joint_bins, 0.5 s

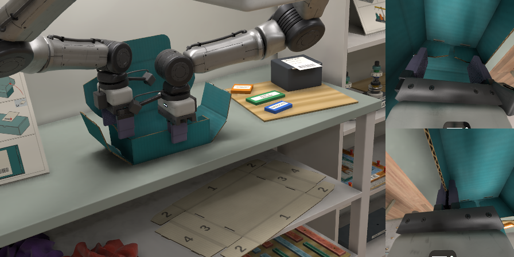R joints 35 13 -85 92 35 -84 -6, 338 25 43, 3 0 -100, 100 -8 3, 2. L joints 48 34 -88 98 51 -74 -25, 420 139 76, 2 0 -100, -100 8 -2, 84. Torso joints 567. Base. Camera -766 697 603, 77 -50 -39, -56 -83 -5

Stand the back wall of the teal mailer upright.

128 128 128 128 128 128 128 0 127 126 127 127 126 128 130 201 128 128 128 128
